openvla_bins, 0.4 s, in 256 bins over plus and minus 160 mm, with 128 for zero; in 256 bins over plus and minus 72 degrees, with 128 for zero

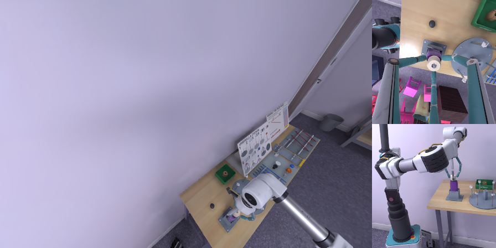R 269 471 663, 2 73 68, 93 -26 26, 48, tips 0 -30 199, 26 15 199, -26 15 199. Base. Camera 969, -1 -73 -68

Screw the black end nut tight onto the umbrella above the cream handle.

123 103 109 128 126 126 69 128 128 128 128 128 128 128 128 128 128 128 128
